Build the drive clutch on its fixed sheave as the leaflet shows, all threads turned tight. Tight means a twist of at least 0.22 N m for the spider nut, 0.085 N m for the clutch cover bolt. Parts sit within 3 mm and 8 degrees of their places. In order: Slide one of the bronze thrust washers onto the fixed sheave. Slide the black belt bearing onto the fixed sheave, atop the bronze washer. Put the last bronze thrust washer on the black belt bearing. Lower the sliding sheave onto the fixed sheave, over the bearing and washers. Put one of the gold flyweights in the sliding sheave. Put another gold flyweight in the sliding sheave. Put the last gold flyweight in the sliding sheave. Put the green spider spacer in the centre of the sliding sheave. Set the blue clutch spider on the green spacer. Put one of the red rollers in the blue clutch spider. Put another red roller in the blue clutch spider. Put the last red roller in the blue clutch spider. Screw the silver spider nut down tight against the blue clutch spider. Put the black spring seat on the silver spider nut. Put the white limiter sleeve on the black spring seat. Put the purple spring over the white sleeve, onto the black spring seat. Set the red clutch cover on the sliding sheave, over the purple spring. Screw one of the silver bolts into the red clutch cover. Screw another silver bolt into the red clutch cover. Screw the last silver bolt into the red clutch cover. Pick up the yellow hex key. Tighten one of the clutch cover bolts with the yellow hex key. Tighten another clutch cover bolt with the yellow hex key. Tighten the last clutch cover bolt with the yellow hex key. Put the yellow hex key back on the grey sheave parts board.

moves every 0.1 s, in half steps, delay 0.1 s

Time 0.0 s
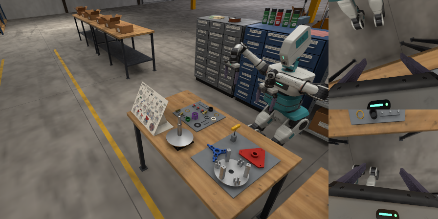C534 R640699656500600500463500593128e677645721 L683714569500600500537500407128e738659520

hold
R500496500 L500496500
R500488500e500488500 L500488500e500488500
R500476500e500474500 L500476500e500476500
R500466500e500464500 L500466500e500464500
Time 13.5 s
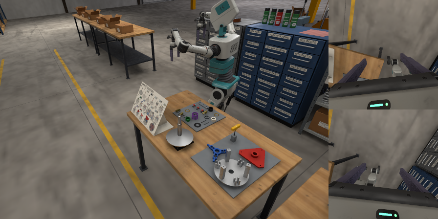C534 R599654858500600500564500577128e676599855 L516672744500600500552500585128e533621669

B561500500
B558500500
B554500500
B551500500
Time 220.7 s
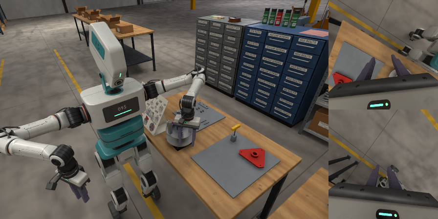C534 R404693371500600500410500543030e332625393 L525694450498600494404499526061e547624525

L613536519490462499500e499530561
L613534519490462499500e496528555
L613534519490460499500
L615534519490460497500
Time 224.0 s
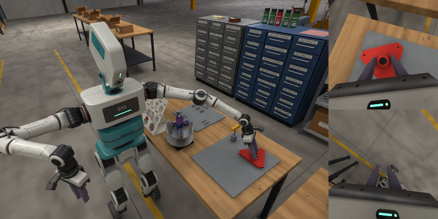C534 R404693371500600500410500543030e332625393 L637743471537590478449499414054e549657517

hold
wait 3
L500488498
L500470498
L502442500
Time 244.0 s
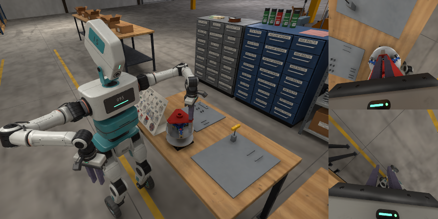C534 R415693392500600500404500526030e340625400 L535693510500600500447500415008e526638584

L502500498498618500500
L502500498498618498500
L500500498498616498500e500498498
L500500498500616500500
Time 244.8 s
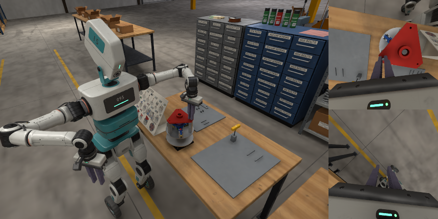C534 R415693392500600500404500526030e340624400 L535693510499600500429500571008e526639583

L500500500500616498500
L500500500500616500500
L500500500500618500500e500500500
L500500500500618500500
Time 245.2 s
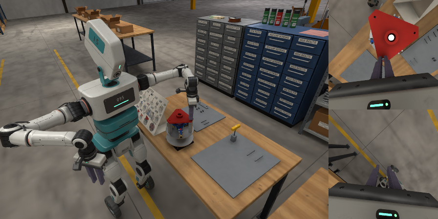C534 R415693392500600500404500526030e340625400 L535693510500600500511500599008e526640583

L500500502500616500500
L500500502500616500500e498500504
L502500502500610500500
L502500500500568500500
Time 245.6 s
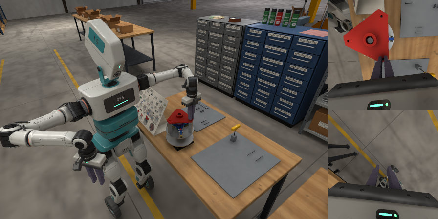C534 R415693392500600500404500526030e340625400 L535693510500600500584501554008e526640584

hold
hold
L500500500500500498500
hold
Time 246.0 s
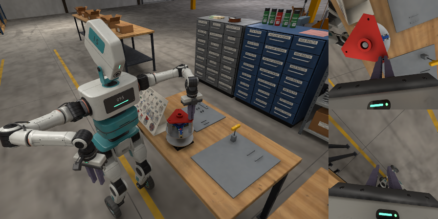C534 R415693392500600500404500526030e340625400 L535694510499600500593501537008e526640584

hold
L502500500500500500510
hold
L500500500
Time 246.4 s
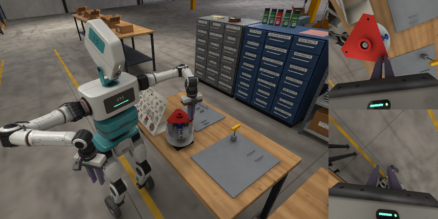C534 R415693392500600500404500526030e340625400 L535694510500600500593501537008e526640584

hold
L500500500500492500500
L500500500500452500500
L498500500500406500500
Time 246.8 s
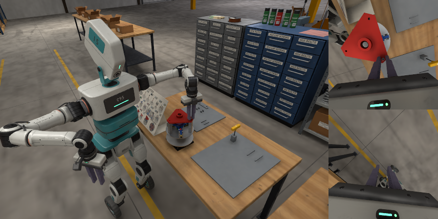C534 R415693392500600500404500526030e340625400 L535694510500600500590500544018e526640584

L498500500500386500500e500496498
L500500500500384500500
L500500498500384500500
L500500498500382502500e500496500
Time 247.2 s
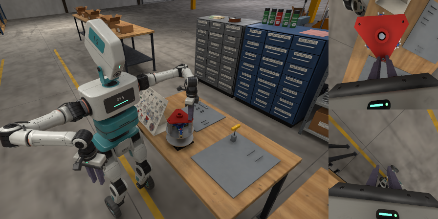C534 R415693392500600500404500526030e340625400 L535693510500600500527500596018e526639584

L500500498500382502500
L500500498500382500500
L500500500500382500500
L500500500500384500500e498492502
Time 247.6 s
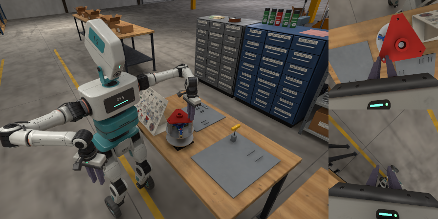C534 R415693392500600500404500526030e340625400 L535694510500600500441500581018e527639583

L502500500500384500500
L502498500500382500500
L502500500500382500500
L502500500500382500500
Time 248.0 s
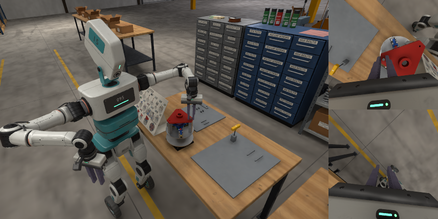C534 R415693392500600500404500526030e340625400 L535693510500600500400500504018e526638583

L500500500500384500500
L500500502500384500500e498494502
L500500502500382500500
L500500500500382500500
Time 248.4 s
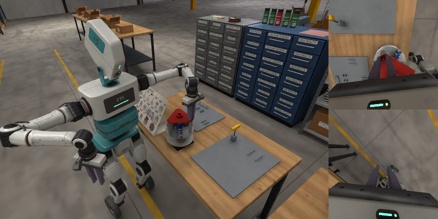C534 R415693392500600500404500526030e340625400 L535693510500600500434500425018e526638583

L500500500500384500500
L502500502500384500500
L500500502500382500500e498494502
L500500502500382500500
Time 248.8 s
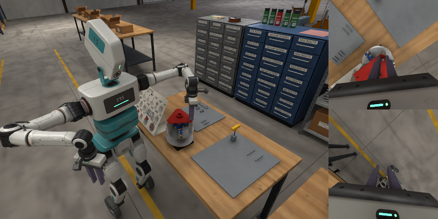C534 R415693392500600500404500526030e340625400 L535693510500600499518500402018e526638584

L500500500500382500500
L498500500500382502500
L498500500500384502500
L500500500500392500482e500494498
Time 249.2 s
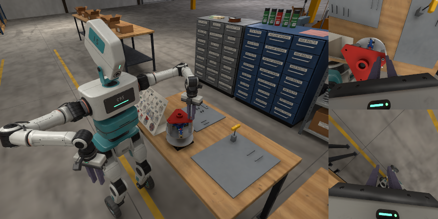C534 R415693392500600500404500526030e340625400 L535693510500600499588500453018e526638584

L500500500500432500500
hold
hold
hold
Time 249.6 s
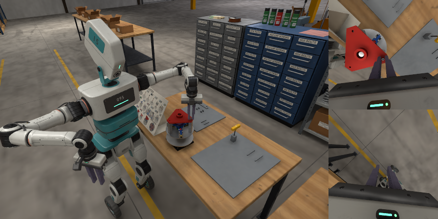C534 R415693392500600500404500526030e340624400 L535693510500600499600500492009e526637584

L502500500500500500500
L502500500500508500500
L502500500500550500500
L502500500500594500500
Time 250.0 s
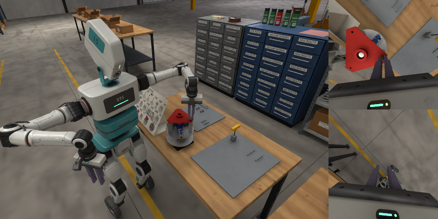C534 R415693392500600500404500526030e340624400 L535694510500600499599500484009e526637584

L502500500500612498500
L502500500500616498500
L502500500500618498500e500496498
L502500498500618498500
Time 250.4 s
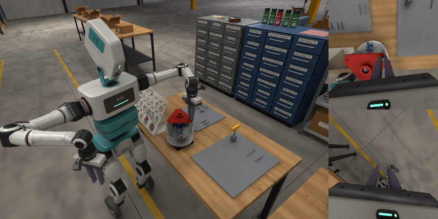C534 R415693392500600500404500526030e340625400 L535694510499600500543500410009e526638584

L502498498500616498500
L502500498500616500500
L502500498500618500500
L502498498498618498500e500498498
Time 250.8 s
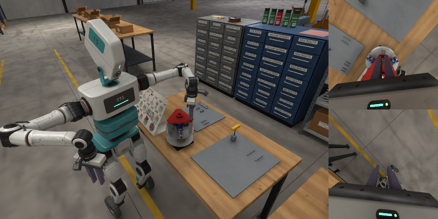C534 R415693392500600500404500526030e340625400 L535694510499600500467500406009e526638583

L502498498498618498500
L502500498498616500500
L500500498500616500500
L500498498500618498500e500494498
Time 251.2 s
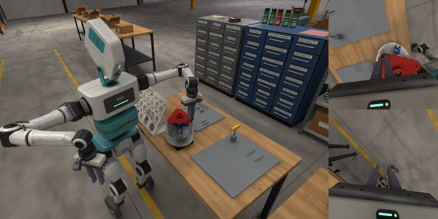C534 R415693392500600500404500526030e340624400 L535694510499600500406499467009e526638583

L500498498498618500500
L500500498498618500500
L500500498498618500500
L500500500500616498500
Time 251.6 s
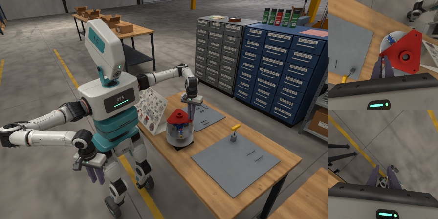C534 R415693392500600500404500526030e340625400 L535694510499600500415500553009e526638583

L500500500500616498500
L500500500500618500500e498496504
L500500500500618500500
L500500500500616500500
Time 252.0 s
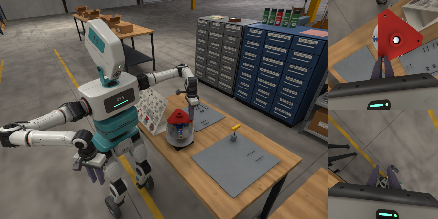C534 R415693392500600500404500526030e340625400 L535694510500600500489500599008e526639583

L500500502500616500500
L500500502500618500500
L500500502500618500500
L502500500500610500500
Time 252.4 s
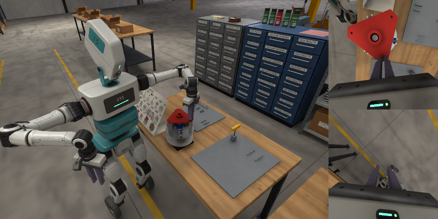C534 R415693392500600500404500526030e340625400 L535694510500600500571500571008e526640584

L502500500500568500500e500494498
hold
hold
hold
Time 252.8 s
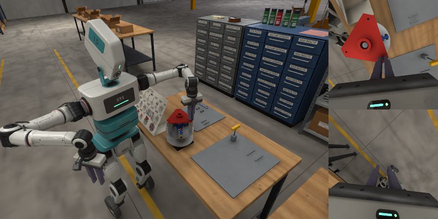C534 R415693392500600500404500526030e340625400 L535694510499600500593501537008e526639584

L500500500500500500510
hold
hold
hold
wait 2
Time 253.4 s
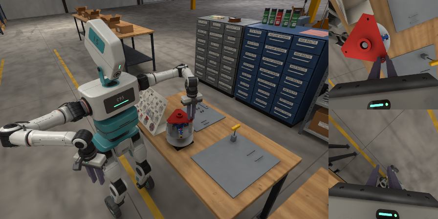C534 R415693392500600500404500526030e340625400 L535694510500600500593501537018e526639584

L500500500500474500500
L500500500500426500500
L498500500500394500500
L498500500500384500500
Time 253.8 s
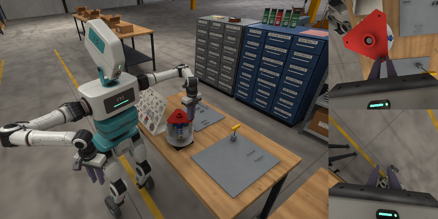C534 R415693392500600500404500526030e340625400 L535694510500600500566500575019e526639584

L500500500500382500500
L500500498500382500500e500492498
L500500498500382502500
L500498498500384502500
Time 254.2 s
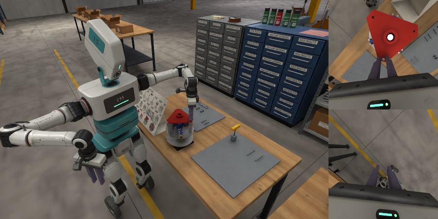C534 R415693392500600500404500526030e340625400 L535694510500600500493500600019e526639584

L500500500500384500500
L502500500500382500500
L502500500500382500500
L500500500500384500500e500494498
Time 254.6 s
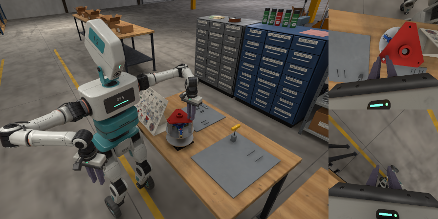C534 R415693392500600500404500526030e340625400 L535694510500600500417500557019e526639583

L500500500500384500500
L500500500500382500500
L502500500500382500500
L502500500500382500500e498492502
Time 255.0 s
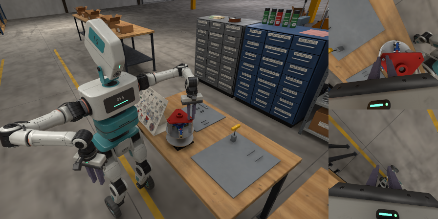C534 R415693392500600500404500526030e340624400 L535694510500600500404500471019e526639583

L500500500500382500500
L500498500500384500500
L500500502500384500500
L502500502500382500500
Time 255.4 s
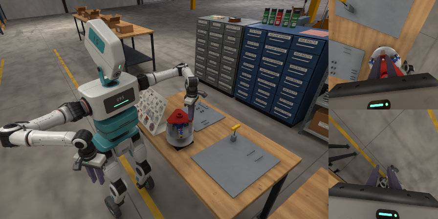C534 R415693392500600500404500526030e340625400 L535693510500600500463500407019e526638583

L500500502500382500500
L500500502500384500500e498494502
L500500500500384500500
L500500500500382500500
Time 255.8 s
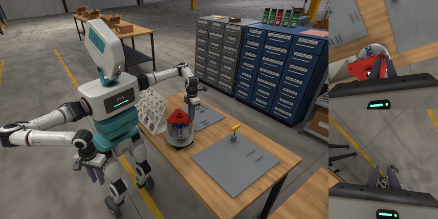C534 R415693392500600500404500526030e340625400 L535693510500600499549500413019e526638584

L498502500500382502500
L498500500500382502500
L500500500500410500481
L500500500500458500500
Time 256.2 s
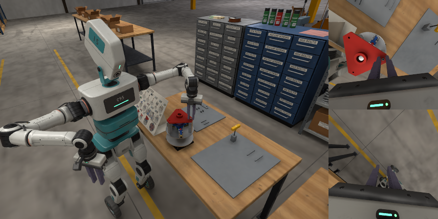C534 R415693392500600500404500526030e340625400 L535694510500600499598500482018e526638584

hold
hold
hold
hold
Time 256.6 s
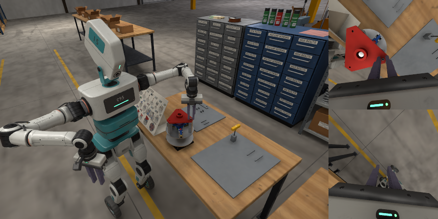C534 R415693392500600500404500526030e340625400 L535694510500600499600500492018e526638584

hold
hold
L502500500500526500500e500494498
L502500500500574500500
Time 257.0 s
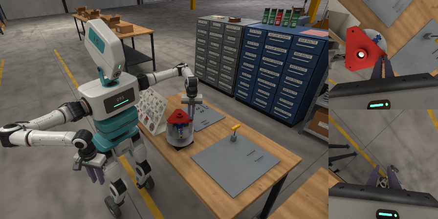C534 R415693392500600500404500526030e340625400 L535694510500600499599500489009e526638584

L502500500500606500500
L502500500500616498500
L502500498500618498500e500496500
L502500498500616498500
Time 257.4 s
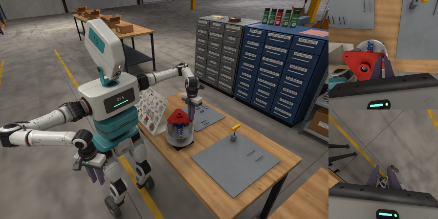C534 R415693392500600500404500526030e340625400 L535694510500600500562500422009e526638584

L502500498500616500500
L502500498500618500500
L502500498498618500500
L500498500498618498500
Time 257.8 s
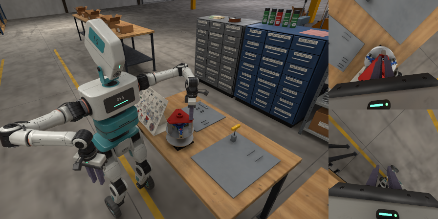C534 R415693392500600500404500526030e340624400 L535694510499600500478500403008e526638583

L500498498498616498500e498496502
L500500498500616500500
L500500498500618500500
L500500500498618500500
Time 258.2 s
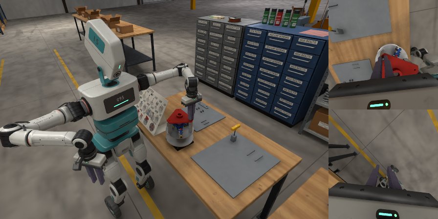C534 R415693392500600500404500526030e340625400 L535694510500600500410500456008e526638583

L500500500498616500500
L500500500500616500500
L500500500500618500500e500494498
L500500500500618500500
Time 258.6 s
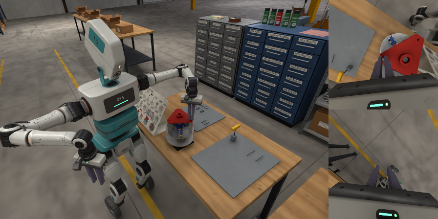C534 R415693392500600500404500526030e340625400 L535694510499600500410500543008e526639583

L500500500500618498500
L500500500500618498500
L500500500500616500500
L500500500500616500500
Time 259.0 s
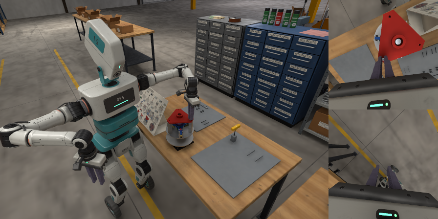C534 R415693392500600500404500526030e340625400 L535694510500600500478500597008e526639583

L500500502500618500500e498498504
L500500502500618500500
L502500500500616500500
L502500500500616500500
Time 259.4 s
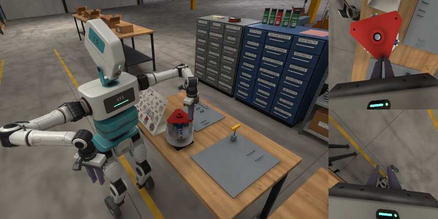C534 R415693392500600500404500526030e340625400 L535694510500600500562500578008e526639584

L502500500500592500500
L500500500500544498500
hold
L500500500500500500500
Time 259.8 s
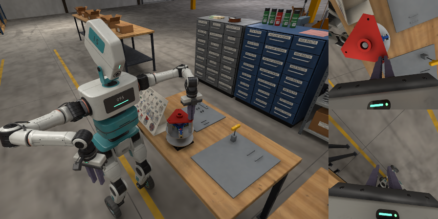C534 R415693392500600500404500526030e340625400 L535694510500600500593500536008e526640583

hold
hold
L500500500500500500510
hold
hold
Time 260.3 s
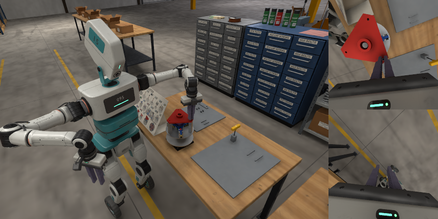C534 R415693392500600500404500526030e340625400 L535694510500600500593500536008e526640583

hold
hold
hold
L500500500500474500500
L500500500500426500500e498492502
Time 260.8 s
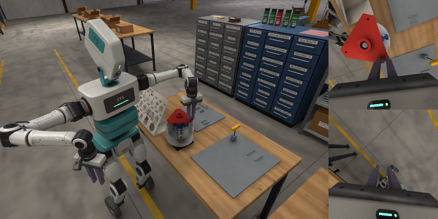C534 R415693392500600500404500526030e340625400 L535694510500600500592500539018e526640583

L500500500500394500500
L500498498500384500500
L498500500500382500500
L500500500500382500500
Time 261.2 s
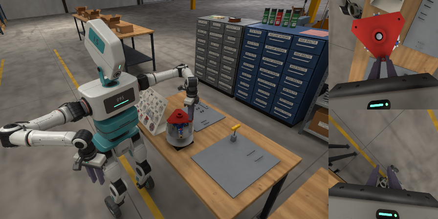C534 R415693392500600500404500526030e340625400 L535694510500600500537500593018e526639583

L500500498500382500500
L500500498500382500500e500490498
L500500498500384500500
L500500500498384500500
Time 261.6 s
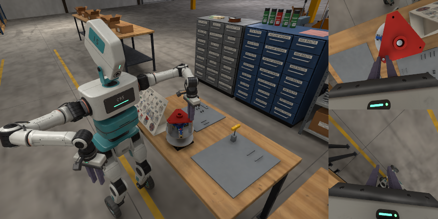C534 R415693392500600500404500526030e340625400 L535694510500600500450500587018e526639583

L502500500498382500500
L502500500500382500500
L500500500500384502500
L500500500500384500500e498496504
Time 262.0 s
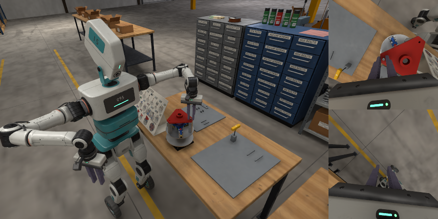C534 R415693392500600500404500526030e340625400 L535694510500600500401500515018e526639583

L502500500500382500500
L502500500500382500500
L500500500500382500500
L500500502500384500500e498494502
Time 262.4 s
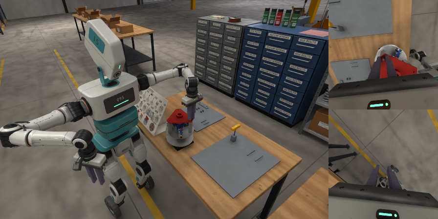C534 R415693392500600500404500526030e340625400 L535694510500600500426500432018e526638583

L500500502500384500500
L502498500500382500500
L500500500500382500500
L500500502500382500500
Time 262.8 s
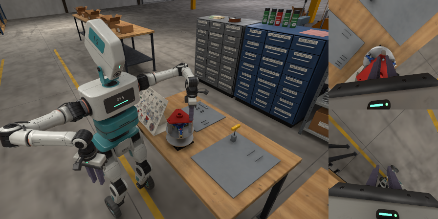C534 R415693392500600500404500526030e340625400 L535694510500600500507500400018e526638584

L500500502500384500500e498494502
L498500500500384502500
L498500500500382502500
L500500500502382500500
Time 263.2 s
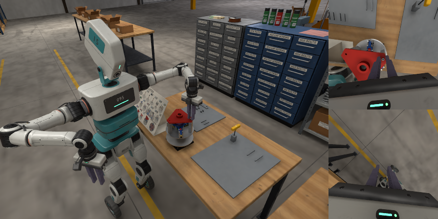C534 R415693392500600500404500526030e340625400 L535694510500600499582500443018e526637584

L500500500502410500481
L500500500500458500500
hold
hold
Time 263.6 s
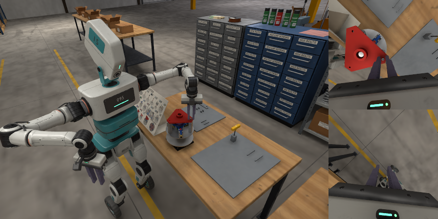C534 R415693392500600500404500526030e340625400 L535694510500600500600500492018e526637584

L500500500500500500500
L500500500
L500500500500526500500
L502500500500574500500e500494498
